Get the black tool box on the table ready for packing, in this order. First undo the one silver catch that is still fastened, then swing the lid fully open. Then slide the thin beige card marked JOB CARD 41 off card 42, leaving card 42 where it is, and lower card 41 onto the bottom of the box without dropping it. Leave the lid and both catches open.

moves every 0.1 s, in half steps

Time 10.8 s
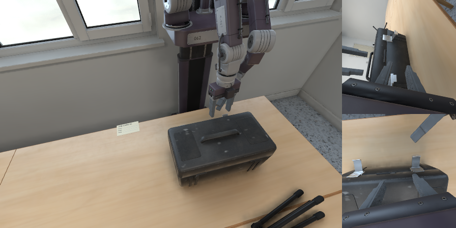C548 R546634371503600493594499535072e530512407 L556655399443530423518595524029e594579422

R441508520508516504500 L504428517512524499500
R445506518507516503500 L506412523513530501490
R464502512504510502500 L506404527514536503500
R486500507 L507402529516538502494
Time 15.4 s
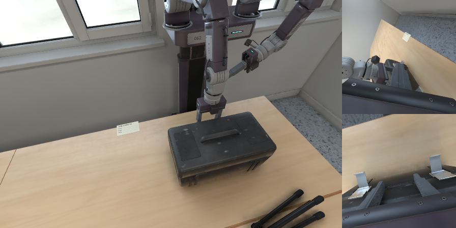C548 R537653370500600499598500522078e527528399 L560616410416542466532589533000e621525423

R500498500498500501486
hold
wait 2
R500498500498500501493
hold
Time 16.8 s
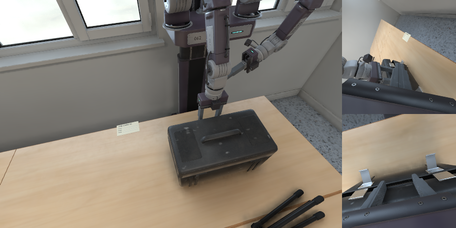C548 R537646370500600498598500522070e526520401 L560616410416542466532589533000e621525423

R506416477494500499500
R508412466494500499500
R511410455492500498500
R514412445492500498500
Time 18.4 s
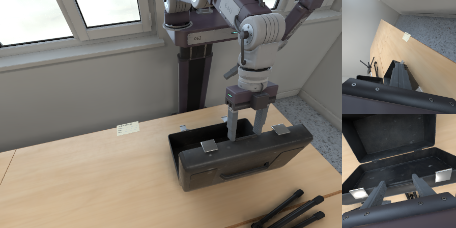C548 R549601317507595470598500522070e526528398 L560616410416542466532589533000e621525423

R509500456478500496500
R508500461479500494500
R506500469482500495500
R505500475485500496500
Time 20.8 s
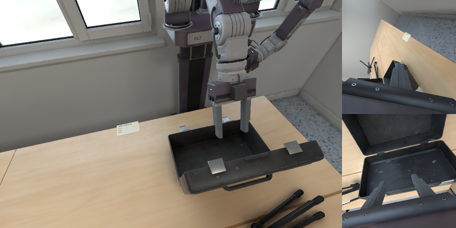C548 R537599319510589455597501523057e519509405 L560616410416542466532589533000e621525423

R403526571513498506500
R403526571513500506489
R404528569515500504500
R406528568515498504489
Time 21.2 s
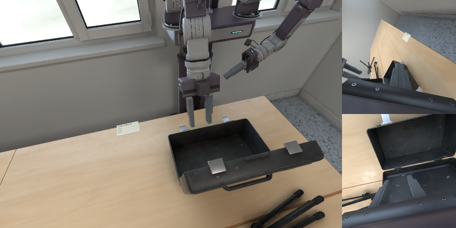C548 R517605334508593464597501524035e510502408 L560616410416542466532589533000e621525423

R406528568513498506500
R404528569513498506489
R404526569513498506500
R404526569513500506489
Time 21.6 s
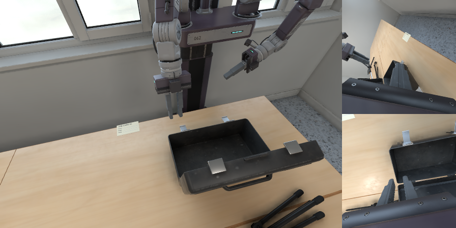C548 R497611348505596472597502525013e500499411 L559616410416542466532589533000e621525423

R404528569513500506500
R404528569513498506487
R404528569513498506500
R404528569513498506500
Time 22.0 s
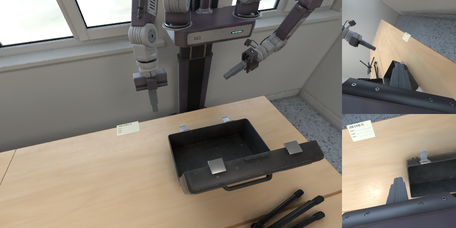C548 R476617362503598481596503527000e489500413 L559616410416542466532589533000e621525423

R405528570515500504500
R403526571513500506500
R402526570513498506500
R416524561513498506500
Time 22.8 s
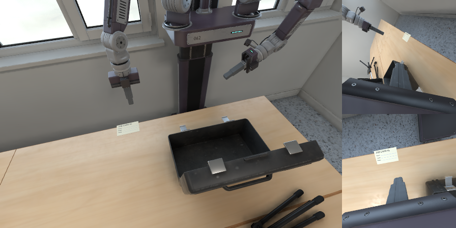C548 R449625381498600493596503528000e472505416 L559616410416542466532589533000e621525423

hold
hold
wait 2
R502498503
hold
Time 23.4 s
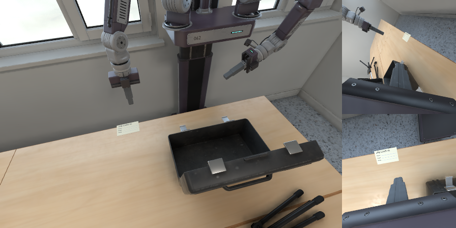C548 R449625381498600494596504528000e472505416 L559616410416542466532589533000e621525423

hold
hold
R501500502 L501502502
R501508502e500510500 L501508502e500510500
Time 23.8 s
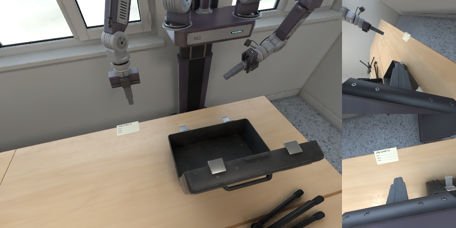C548 R449625381498600494596504528000e472505416 L559617410416542466532589533000e621525423

R502520503e500522500 L501518504e500520500
R502530503e501532502 L501530504e500532500
R501538502e500540500 L501540502e500542500
R501546502e498548497 L501548502e501550497
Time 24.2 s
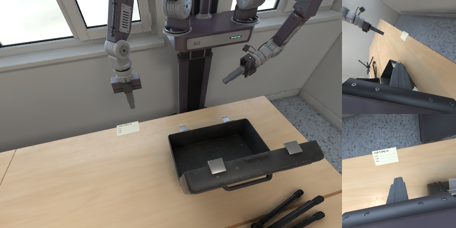C548 R450633381498600494596504528000e472512416 L559624410416542466532589533000e621532422

R501548502e498548497 L501550502e501552497
R501544502e499544498 L501544502e502546499
R501540502e498542501 L502540503e500540500
R501538504e498542501 L502540503e500540500
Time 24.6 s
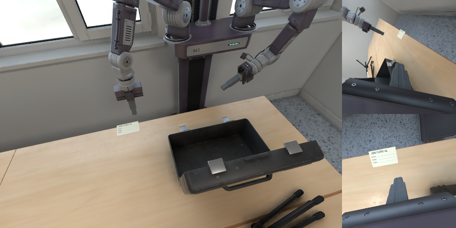C548 R450643381498600494596504528000e472521416 L559634410416542466532589533000e621542422

R501540504e498542501 L502542503e500542500
R501538502e500540500 L501538502e500540500
R501536502e500538500 L501536502e498536501
R501536502e500540500 L501538502e500540500
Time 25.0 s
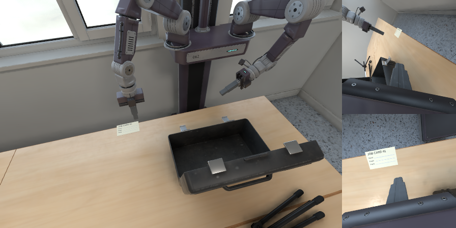C548 R449652381498600494596504528000e472530416 L559643410416542466532589533000e621550422

R502536503e501540502 L499538503e500540500
R502538503e500542500 L499538503e500540500
R501540502e500542500 L502540503e500540500
R501540502e500542500 L502540503e500542500
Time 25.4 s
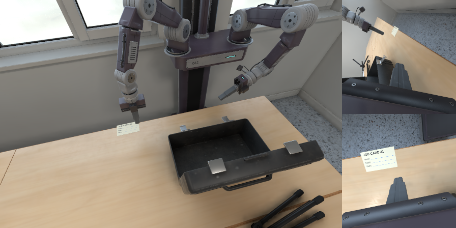C548 R450661381498600494596504528000e472539416 L559652410416542466532589533000e621559422

R501538502e500540500 L501538502e500540500
R501534502e501538502 L501536502e500538500
R501538502e498540501 L501540502e500540500
R502538503e498542501 L501540502e500540500
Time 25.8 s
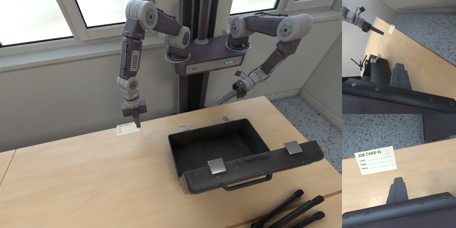C548 R450668381498600494596504528000e472548416 L559659410416542466532589533000e621568422

R499538503e498542501 L501538502e500540500
R499534503e499538503 L501534502e499536503
R501524502e503532505 L502526503e498526504
R501512502e502518503 L501514504
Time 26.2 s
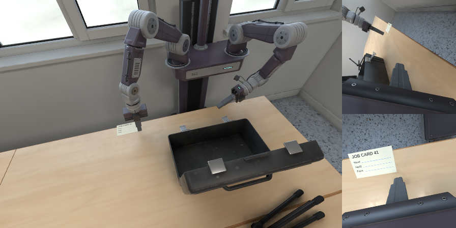C548 R449676381498600494596504528000e472555416 L559667410416542466532589533000e621575423

hold
L501500502
hold
hold
hold
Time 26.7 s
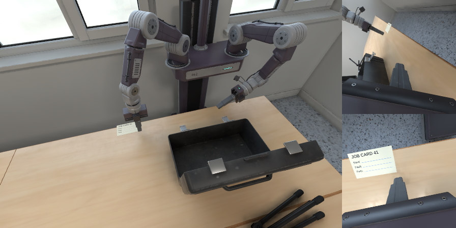C548 R449676381498600494596504528000e472556416 L559667410416542466532589533000e621576423

R504514502
R505530504
R504534502
R503528501
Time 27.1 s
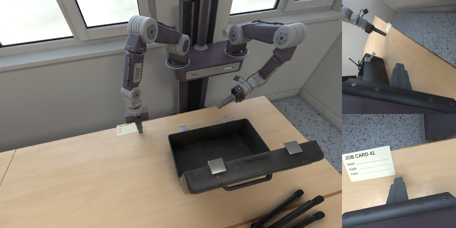C548 R450682381498600494596504528000e471559414 L559667410416542466532589533000e621576423

R503520501500500500500
R502514503
hold
hold
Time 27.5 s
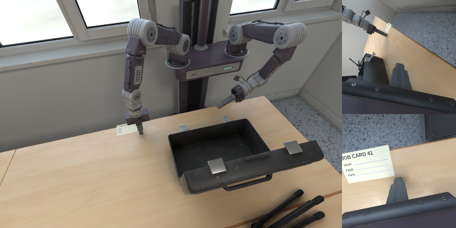C548 R450684381498600494596504528000e470562413 L559667410416542466532589533000e621576423

hold
R502502506
R501502509
R499502510
R499502513502498499500
R499502513
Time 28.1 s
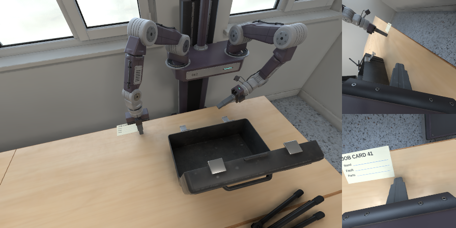C548 R450684382498600494596504529000e470561414 L560667410416542466532589533000e621576423

R499502513500496500500
hold
R499502510502496499500
R499502513502496499500
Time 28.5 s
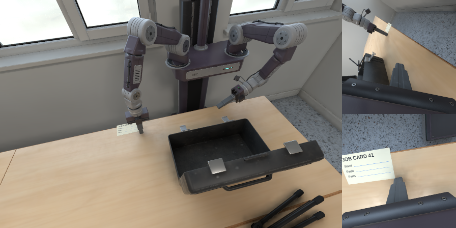C548 R450684383499600494595503531000e469561414 L560667410416542466532589533000e621576423

R498502516500494500500
R498502516500492500500
R498502516501492502500
R497502514501492502500
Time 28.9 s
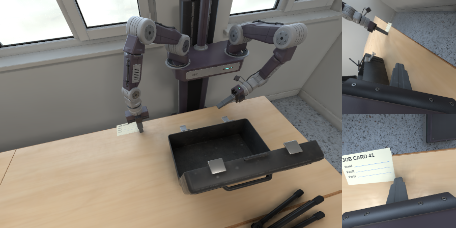C548 R450684385499600493593503535000e469560415 L560667410416542466532589533000e621576423

R499502513500492500500
R499502510502496499500
hold
R499502506
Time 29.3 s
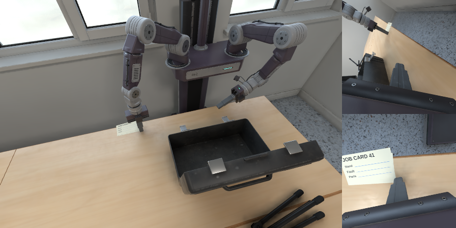C548 R450684386500600494592503538000e468560415 L559667410416542466532589533000e621576423

hold
hold
R500502507501498502500
R499502510499494503500
R499502513500492500500
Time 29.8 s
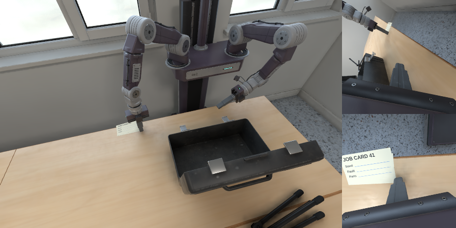C548 R450684386499600493592504540000e469560416 L560667410416542466532589533000e621576423

R498502516500492500500
R497502514500492500500
R498502516500492500500
R498502516500492500500
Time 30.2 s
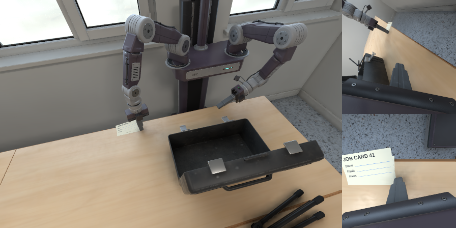C548 R449684389500600493589504545000e468559417 L560667410416542466532589533000e621576423

R496502515501492502500
R497502514501492502500
R499502513500494500500
R498502511502494499500
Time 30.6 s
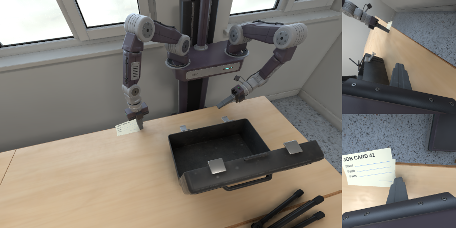C548 R449684390499600493587504549000e467559418 L560667410416542466532589533000e621576423

hold
R499502506
hold
hold
R499494503
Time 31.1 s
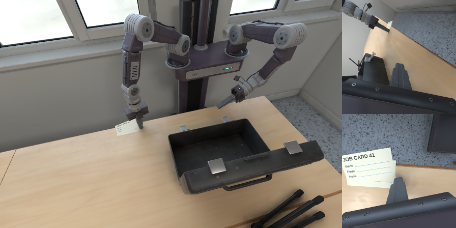C548 R449684391500600494586503551000e467559418 L560667410416542466532589533000e621576423

R501486502
R501464502
R500450507499502498510
R494462528496512486507
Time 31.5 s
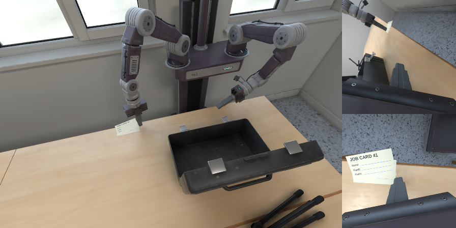C548 R448677392501600493587502550000e469554420 L559667410416542466532589533000e621576423

R489486548490522471512
R483498569483536453500
R478498579480546441509
R477496578477550436500
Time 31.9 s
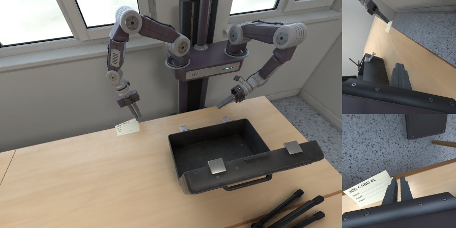C548 R445676405528594480593479529010e454557435 L559667410416542466532589533000e621576423

R479496569476550435516
R481500558477550433500
R482504548480550434515
R483508533480550434500
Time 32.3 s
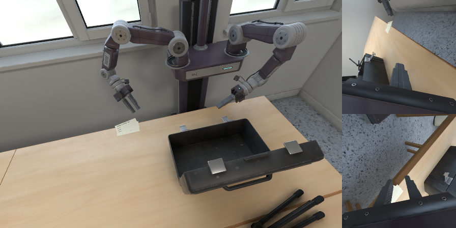C548 R440676417554567450579438503034e437576456 L559667410416542466532589533000e621576423

R484512520478550435506
R484516506478550435500
R483518497478550435500
R484522487477550436500
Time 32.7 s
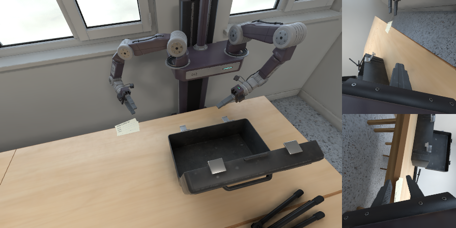C548 R436680419552524418534406494040e434606470 L559667410416542466532589533000e621576423

R485524481475548437500 L502500499
R488520482478540450500
R493516486487528466500
R496510491495516482500
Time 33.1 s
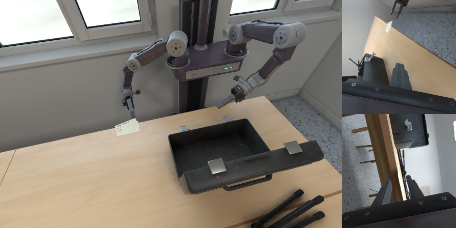C548 R433684416533499406502400502040e441629475 L559667410416542466532589533000e621576423

hold
hold
hold
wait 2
R503498498
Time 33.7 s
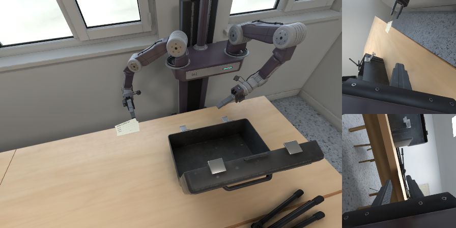C548 R433684416532498405500400502040e442630475 L559667410416542466532589533000e621576423

hold
hold
hold
R508498483500500500495
R512496463500500500490
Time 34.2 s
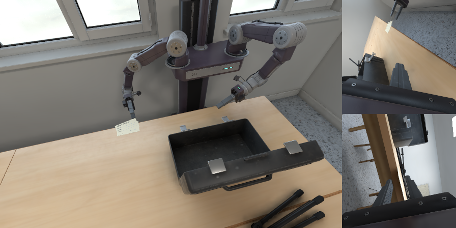C548 R433684414532498405500400502036e441629474 L559667410416542466532589533000e621576423

R513496455
R514496460
R511498469
R507498478
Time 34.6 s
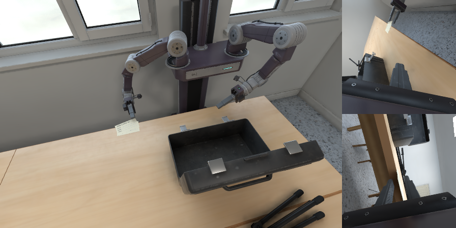C548 R436684405532498405500400502030e439627469 L559667410416542466532589533000e621576423

hold
R503498498
hold
R502498499500500500485
hold
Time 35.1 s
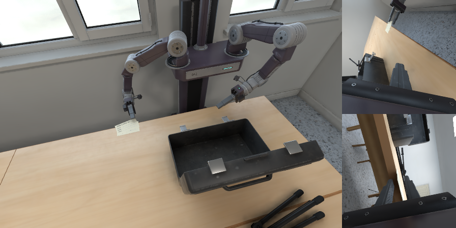C548 R436684404532498405500400502030e439626468 L559667410416542466532589533000e621576423

hold
R501498502
hold
hold
R501498502500500500485
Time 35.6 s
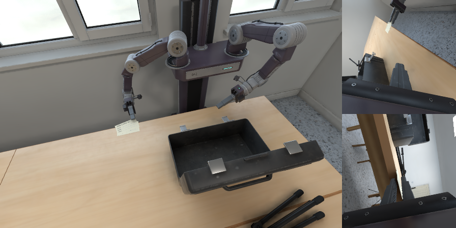C548 R436684404532498405500400502015e439626468 L559667410416542466532589533000e621576423

hold
hold
R502500499
hold
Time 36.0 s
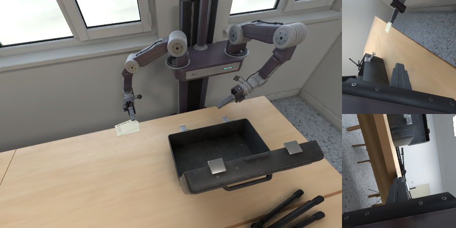C548 R436684404532498405500400502000e439626468 L559667410416542466532589533000e621576423

hold
hold
R501496504
R499494510
R497494524
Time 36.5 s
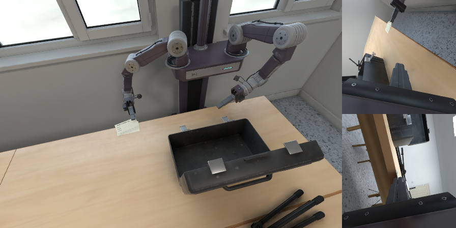C548 R436683406532498405500400502000e439626468 L559667410416542466532589533000e621576423

R493496533
R491496540
R492498542
R493498543
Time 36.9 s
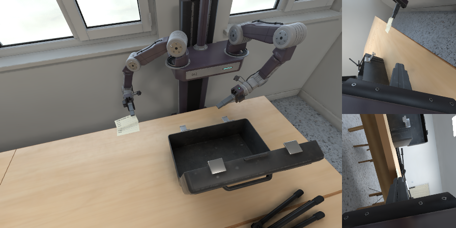C548 R434683414531498405500400502000e440627474 L559667410416542466532589533000e621576423

R493496543
R492494542
R491490537
R494478528
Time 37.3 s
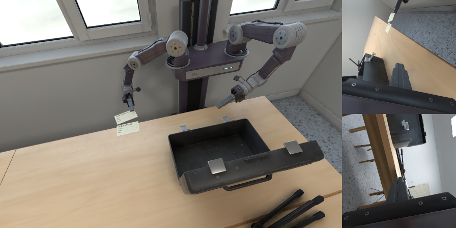C548 R432682422531498405500400502000e442628479 L559667410416542466532589533000e621576423

R498468518503500501500
R501474509504498499500
R502488503
hold
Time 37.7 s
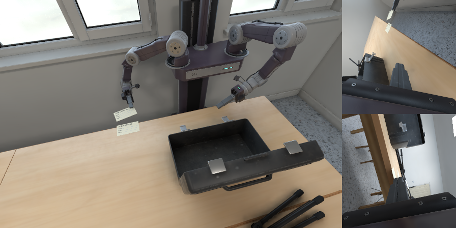C548 R431678424532500405500400500000e440622481 L559667410416542466532589533000e621576423

hold
R505482482503494501500
R512462463507488503500
R520444443511480505500
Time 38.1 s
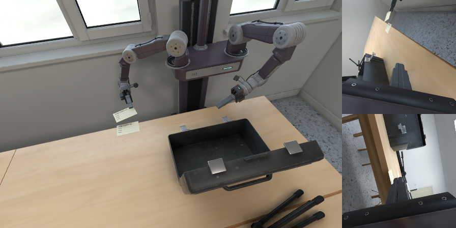C548 R433673419537504407501400497000e437616478 L559667410416542466532589533000e621576423

R526434430512474504500
R529428425513472506500
R534428425513472506500
R539430426512472507500
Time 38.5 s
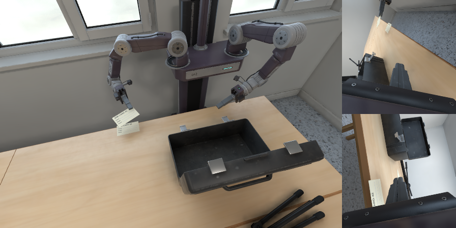C548 R439658403555514418507401487000e433596463 L559667410416542466532589533000e621576423

R544434425513474508500
R548436425513474508500
R554440426511472509500
R559446427509472511500
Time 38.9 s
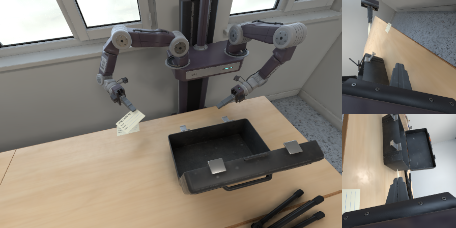C548 R449646387569526432517403480000e438579447 L559667410416542466532589533000e621576423

R565450428509472511500
R571456429509472511500
R577464432509472513500
R582474436507472514500
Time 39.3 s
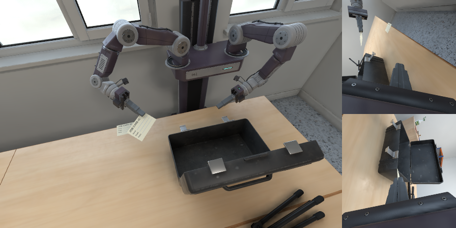C548 R464638372578537450530407478000e448568432 L559667410416542466532589533000e621576423

R586482438506474516500
R591492442504474514500
R595500449504474514500
R599508454503474515500
